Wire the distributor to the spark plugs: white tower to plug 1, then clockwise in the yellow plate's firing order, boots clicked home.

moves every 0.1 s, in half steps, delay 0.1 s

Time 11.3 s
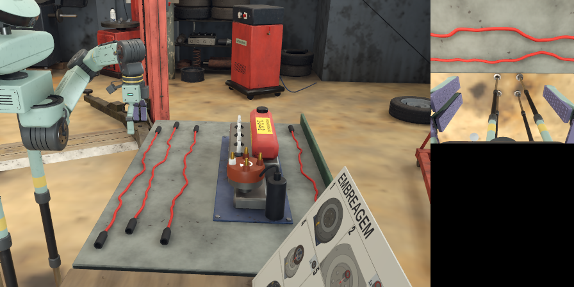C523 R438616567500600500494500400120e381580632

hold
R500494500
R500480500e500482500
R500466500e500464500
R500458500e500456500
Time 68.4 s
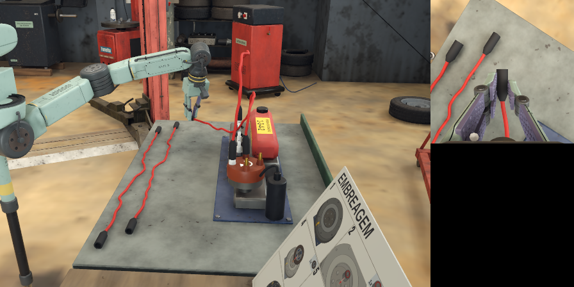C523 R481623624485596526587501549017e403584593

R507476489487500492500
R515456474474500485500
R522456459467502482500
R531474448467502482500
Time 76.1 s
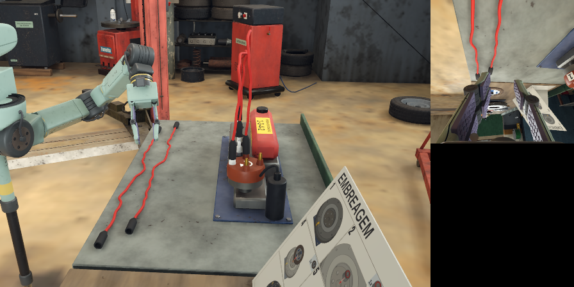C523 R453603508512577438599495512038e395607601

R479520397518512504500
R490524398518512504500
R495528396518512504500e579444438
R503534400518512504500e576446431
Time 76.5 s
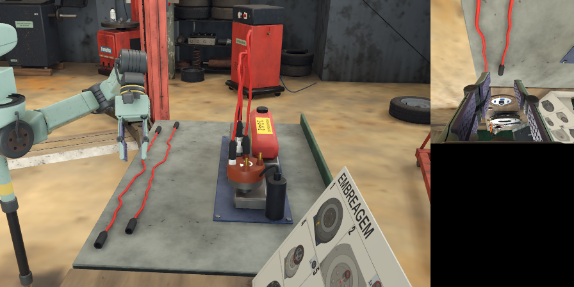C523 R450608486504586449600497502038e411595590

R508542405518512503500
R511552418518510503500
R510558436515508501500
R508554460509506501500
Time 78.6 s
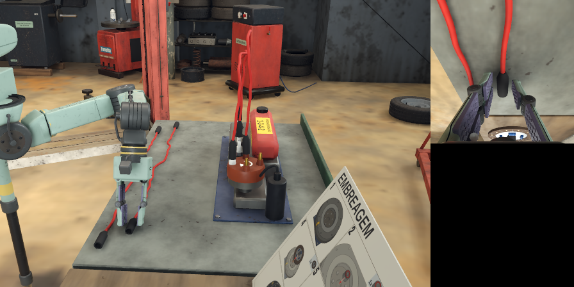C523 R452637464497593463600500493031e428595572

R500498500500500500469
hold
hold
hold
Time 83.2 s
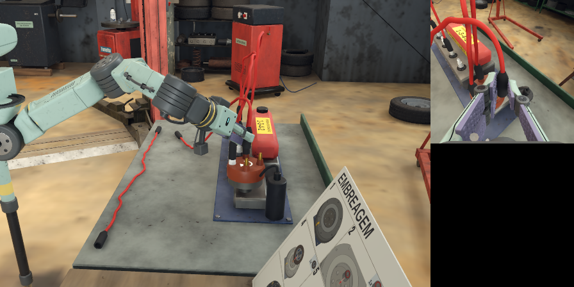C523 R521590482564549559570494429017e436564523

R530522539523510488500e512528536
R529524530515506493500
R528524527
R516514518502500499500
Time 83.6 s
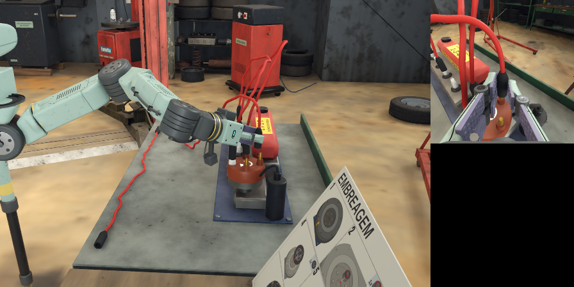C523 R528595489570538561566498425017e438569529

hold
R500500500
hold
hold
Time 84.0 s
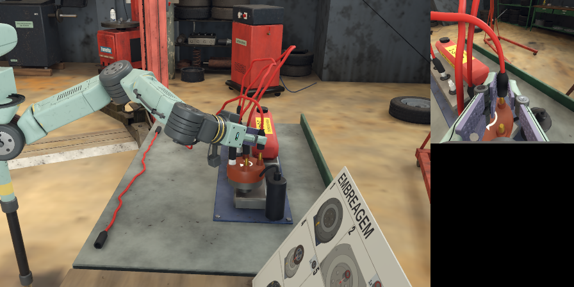C523 R528595490569538561567499425017e438570529

hold
hold
hold
hold
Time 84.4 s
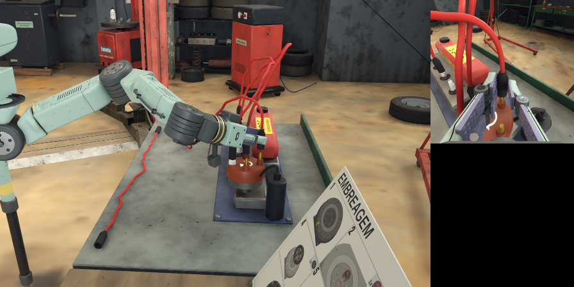C523 R528595490569538561567499425017e438570529

hold
R500508500501502502500
R500516500
R500520500501500502500
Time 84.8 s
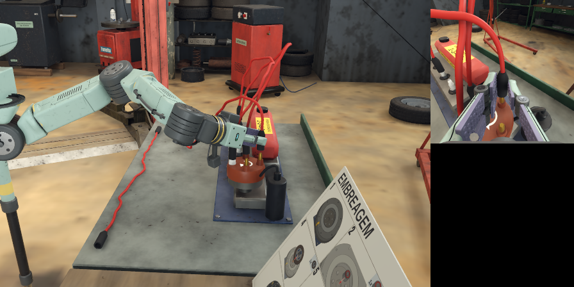C523 R528597490570538561566499425017e438570529

R500518500
R500518500
R500518500
R500518500
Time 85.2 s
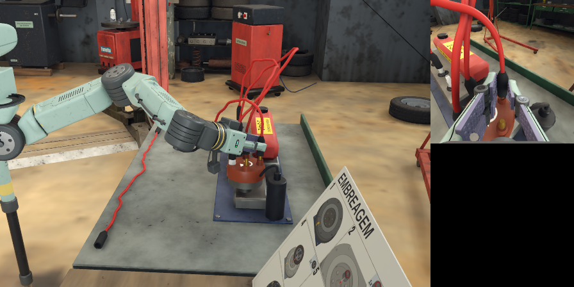C523 R528601490569538561566500425017e439572529

R500520500
R500526500499500504500
R503532501496500508500
R503536501495500510500
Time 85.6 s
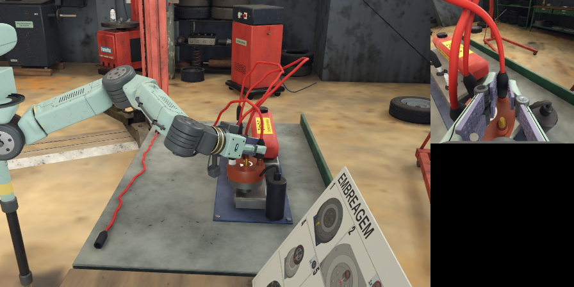C523 R528602490570537561566499425017e439574530

R503544501493500511500e503510503
R503552501494500513500
R503550501494500513500
R503552501
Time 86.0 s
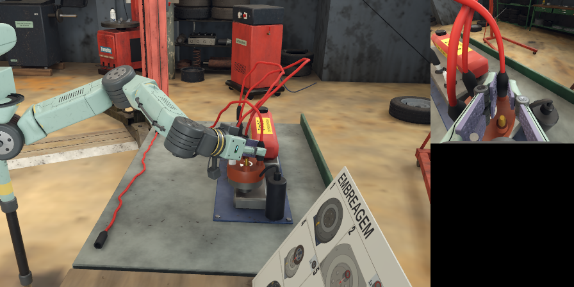C523 R528603490570538561566498425017e439574530

hold
hold
R503542501
R503524501499500509500
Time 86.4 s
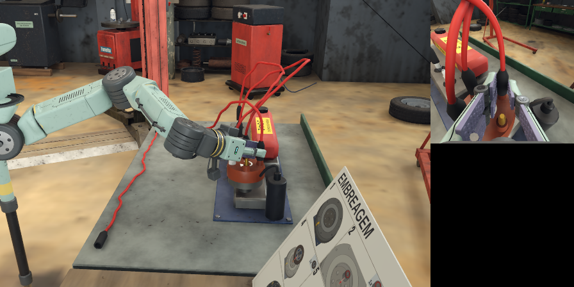C523 R528604490570538560566498425017e440574530

R502506499502500506500
R500496500501500504500
R500488500503500501500
hold
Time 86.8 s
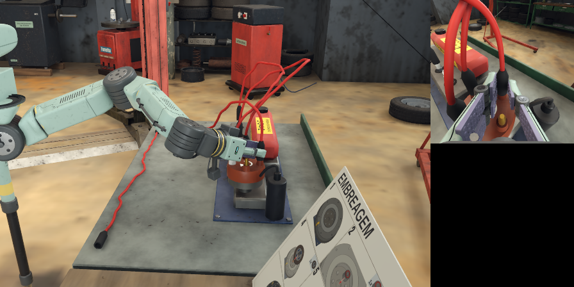C523 R528604490569539561566500425017e439574530

hold
hold
hold
R500492500501500497513
R497496497
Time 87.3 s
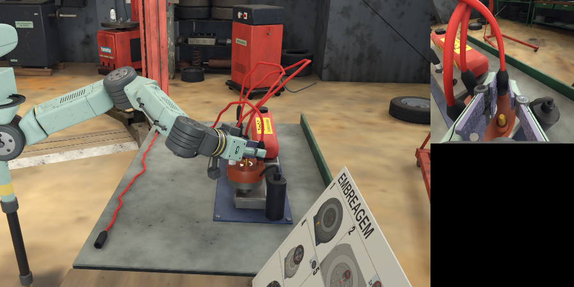C523 R529604490569540561566500425017e439574530

R482490485e497488491
R465488470e494482487
R450476458502506506500e490476489
R440472452504512513500e488474496
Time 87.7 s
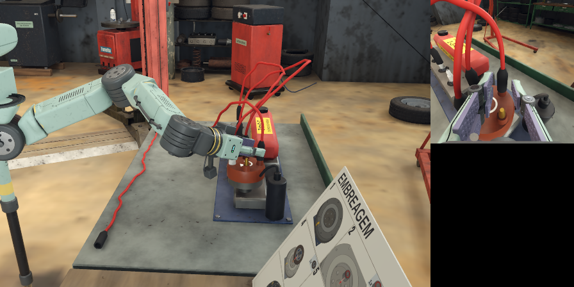C523 R524601486570539561566500425030e438570528

R432474459505518522500e485470507
R425480472507522527508e481468525
R427482507508524529500e475468552
R433486541508524529500e476486582
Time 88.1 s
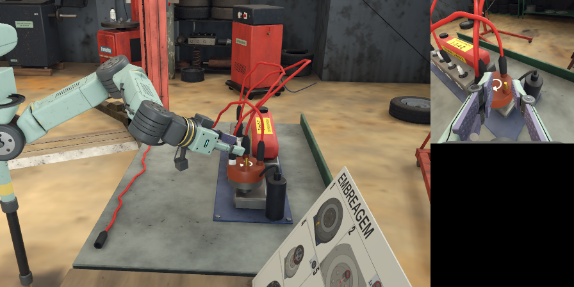C523 R509596478571547552553513416032e434564533

R447490570508524531500e476506601
R462492582508524531500e469508603
R470494588508524531500e457502600
R473494589508524529500e453502593
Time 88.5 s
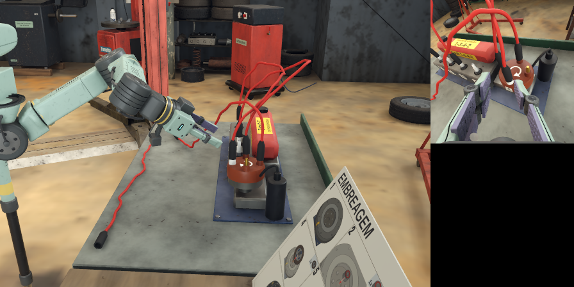C523 R498593493569559543533528410038e427564555

R475498590506522530500e451508588
R477500590506524530500e451512581
R479502589508524529500e451516575
R478502587508524529500e452516566
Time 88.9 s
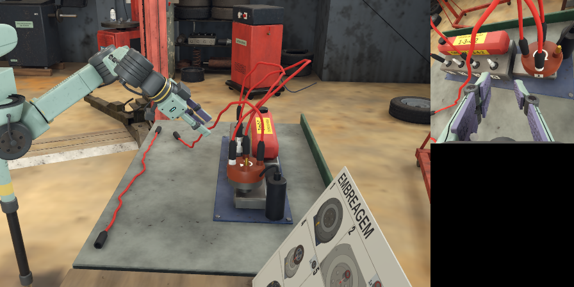C523 R493592511562571534509537407038e416566573

R478504587508524529500
R478506587508524529500
R479510589509524528500
R480512585509522527500e452504539
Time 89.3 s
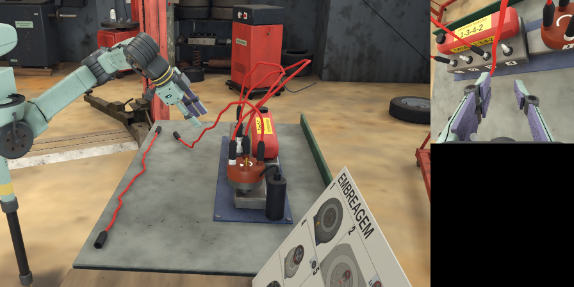C523 R488593530551581528484541410038e407572585

R478514585508522529500e450498533
R476514588508524529500e458508531
R478518587508524529500e465516528
R480518585509524527500
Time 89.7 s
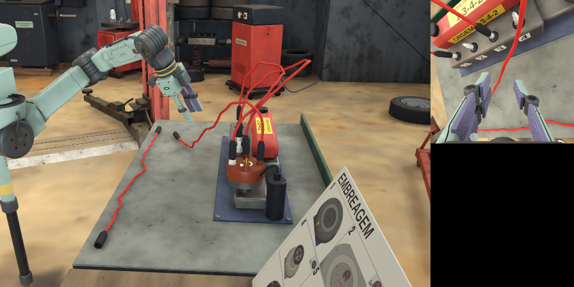C523 R484596549538589525460540417038e398573592

R476520586509524528500
R476524586508524529500
R479524583508524529500e479508513
R480526585508524529500e474496511
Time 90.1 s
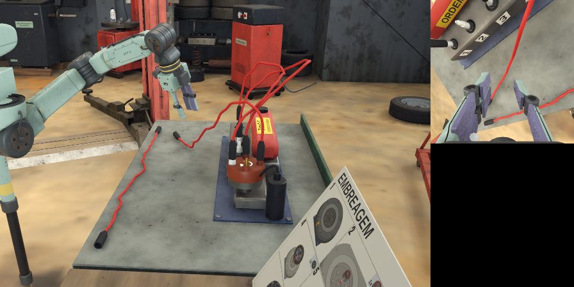C523 R479601567523594524439534429038e392577596

R478526585509526528500e477492508
R479528583509524527500e484500508
R479532583509524528500e487504506
R478536581508524529500e485486501
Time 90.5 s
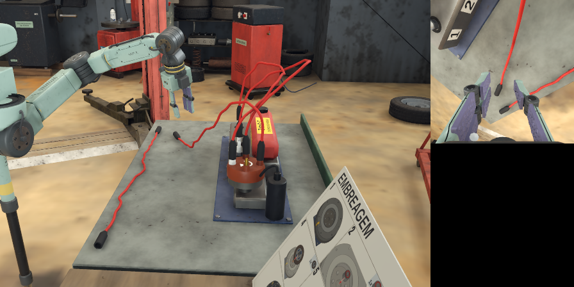C523 R474607585508596527421523443038e388576598

R480540578507524527500e487484498
R480542574509524527500e494500502
R483548563508522525500e502516506
R488548546507520521500e506516504
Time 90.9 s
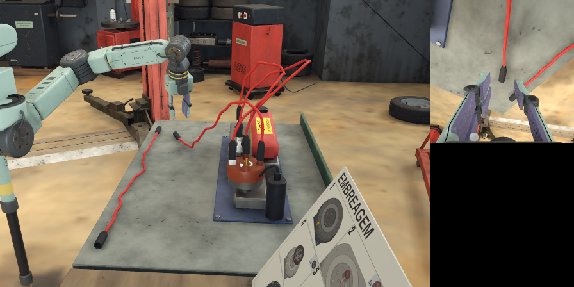C523 R470616601494595532409508459038e387576598

R491546530505514515500e504516505
R497538516503506508500e501512504
R498524507e499510504
hold
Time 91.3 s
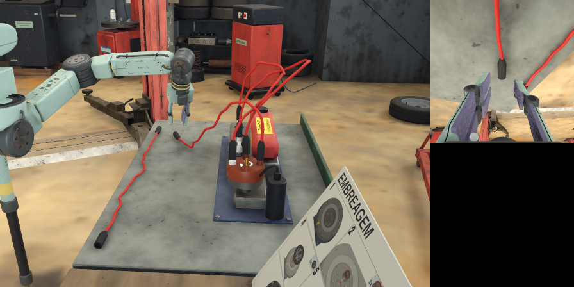C523 R469625607487593535406499467038e388579599

hold
hold
R499518504500502500496
R499534511500502500493
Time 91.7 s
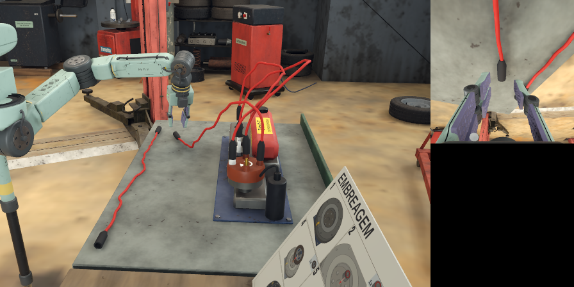C523 R469625607488593535406500467038e387580600

R499542511
R499538509
R497532505
R499524503
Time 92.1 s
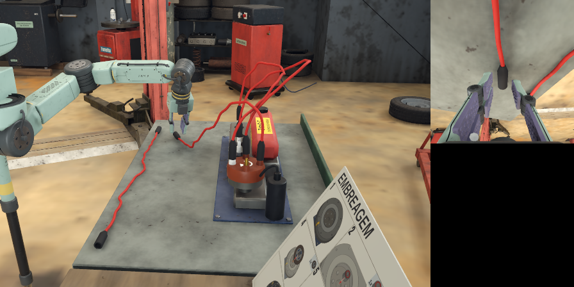C523 R468634610488593535405500468031e387584601

R500518500
R500510500
R500504500
hold
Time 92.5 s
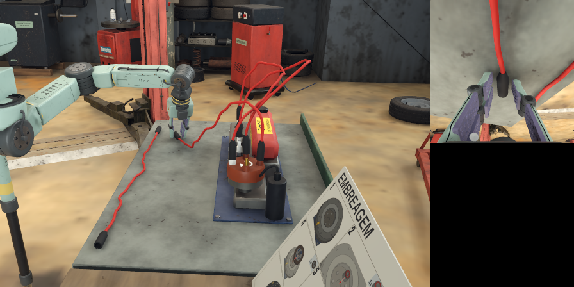C523 R468637610488593535405500468031e387586602

R500500500502500499469
hold
R501498502500500500500
hold
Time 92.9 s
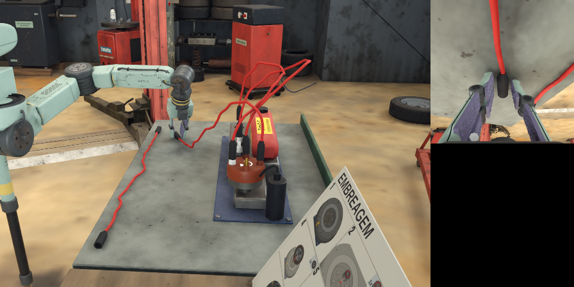C523 R468637610488593536405500468021e386585602

R500500500
hold
hold
hold
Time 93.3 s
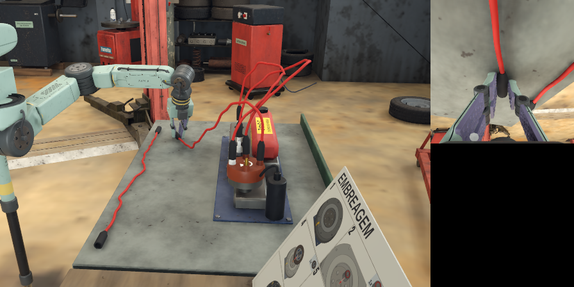C523 R468637610488593536405500468017e386586602

R500496500e501492497
R500488500e499486496
R501474497497498499500
R503460495494496494500
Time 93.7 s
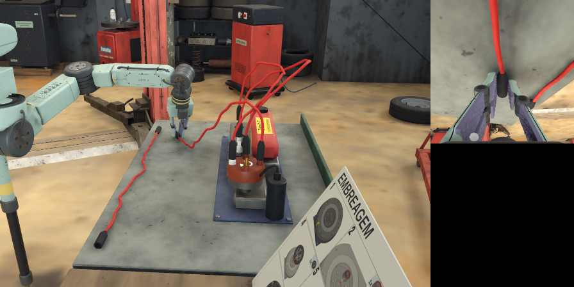C523 R468635610488593536405500468017e386583601

R508448487489492487500
R513442475481488481500
R513452475482490483500
R506476485491494490500
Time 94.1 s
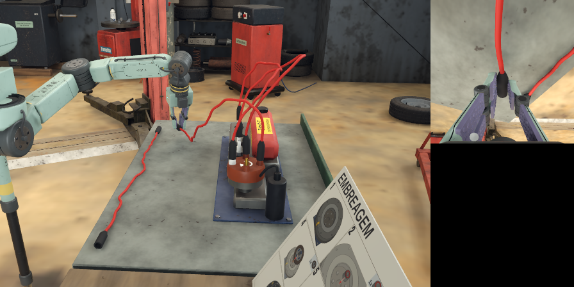C523 R470624606496597525408506461017e384582602

hold
hold
hold
hold
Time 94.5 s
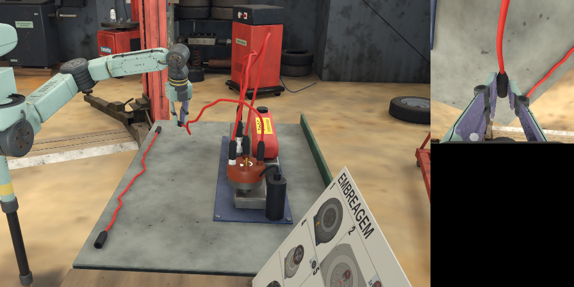C523 R470623605498597523409508460017e384582602

hold
hold
hold
hold
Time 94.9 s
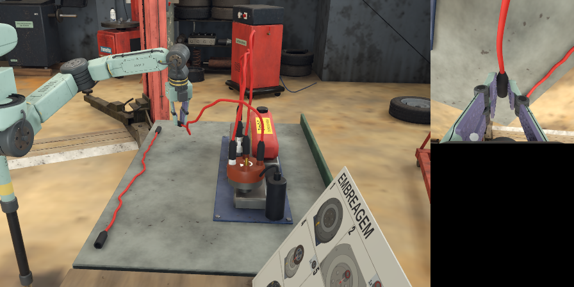C523 R470623605498597523409507460017e384582602

hold
hold
hold
hold
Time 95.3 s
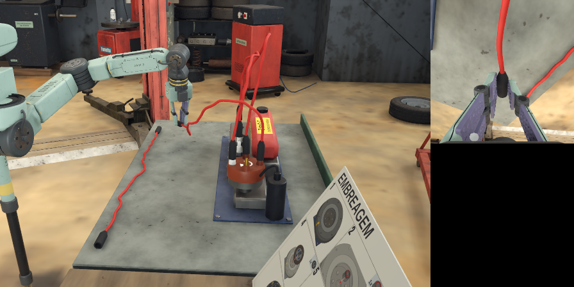C523 R470623605498597523409507460017e384582602

hold
R508476487491494490500e494494500
R517456469479488480500e490492501
R526456451475484475500
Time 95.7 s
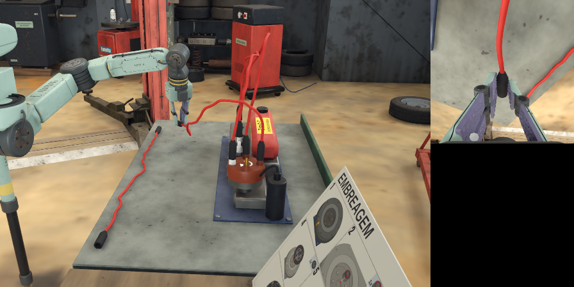C523 R472620603502598519410510457017e383581602

R531476439475484475500
R536488431473484475500
R536492429472484473500e497530509
R536494429474484473500e492526509
